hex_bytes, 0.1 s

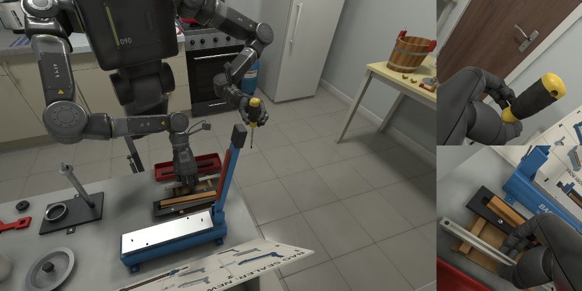R -102 634 501, 1 100 0, 29 0 -96, 10, tips 15 33 125, 24 58 126, 6 58 126, -10 40 66, -21 39 60. L 109 422 576, -4 20 -98, -100 0 4, 20, tips 15 -29 124, 24 -63 125, 6 -65 125, -10 -43 56, -22 -42 51. Base. Camera 659, -1 68 74, 100 1 0

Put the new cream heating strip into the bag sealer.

8007FE7F87FE7F37FFFFF80682C7F37FF7E87F98007E97F48008007F38068007F3800800800800800800F0D800800800800800800800800800800800800800800800800800800
